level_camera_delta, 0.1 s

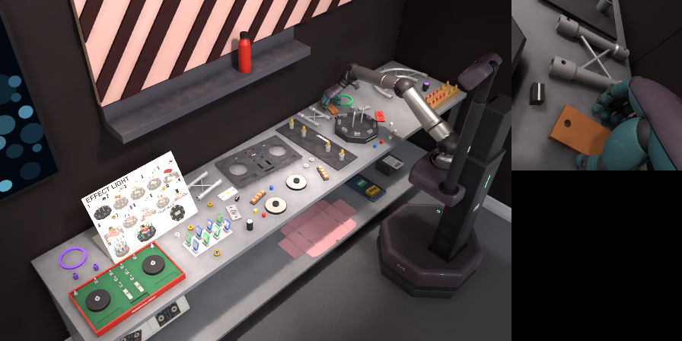R 413 1569 2279, -2 100 -1, -94 -2 -34, 54, tips 15 12 125, 21 81 125, 4 81 125, -12 82 122, -28 84 110. Base. Camera 1588, -1 67 75, 100 1 0

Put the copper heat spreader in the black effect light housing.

R503502500500499500499t501501500i500500500r500500500l500501500 B500500500
